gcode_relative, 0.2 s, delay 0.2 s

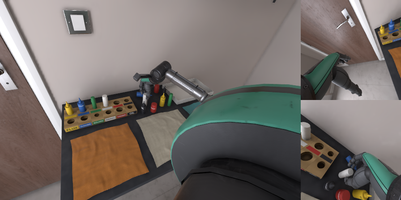R 472 -525 76, -1 1 -100, 91 -42 -1, 36, tips 15 21 125, 24 72 125, 6 72 125, -10 40 66, -22 39 59. L 461 64 192, 0 0 -100, -100 0 0, 96, tips 15 12 123, 21 -106 124, 4 -106 125, -13 -107 122, -28 -104 102. Base. Head -50 35. Camera 104 -68 522, 45 -63 -63, -76 -64 8

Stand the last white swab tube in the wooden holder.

T1 G91 G1 X-0.2 Y0.1 Z-1.1 A0.0 B0.0 C0.0 S36.2
